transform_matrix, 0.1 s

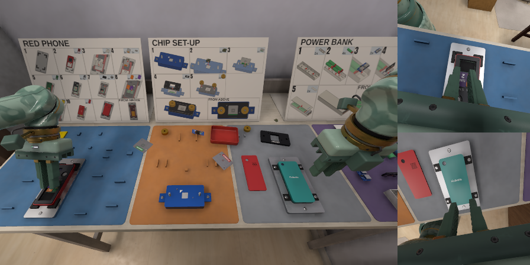R 361 -289 114, 0 0 -100, 2 -100 0, 21. L 360 401 43, -62 3 -78, 5 100 0, 14. Base. Head 0 48. Camera 174 0 452, 67 0 -74, 0 -100 0
right matrix: 1.000 0.016 0.005 0.361 0.016 -1.000 0.004 -0.289 0.005 -0.004 -1.000 0.114; gripper: 0.021
left matrix: -0.783 0.049 -0.620 0.360 0.036 0.999 0.033 0.401 0.621 0.003 -0.784 0.043; gripper: 0.014
base: 0.000 0.000 0.000
head: 0.002 0.832

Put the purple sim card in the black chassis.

right matrix: 1.000 0.017 0.005 0.360 0.017 -1.000 0.004 -0.289 0.005 -0.004 -1.000 0.114
left matrix: -0.778 -0.004 -0.629 0.359 -0.004 1.000 -0.001 0.400 0.629 0.002 -0.778 0.039; gripper: 0.013
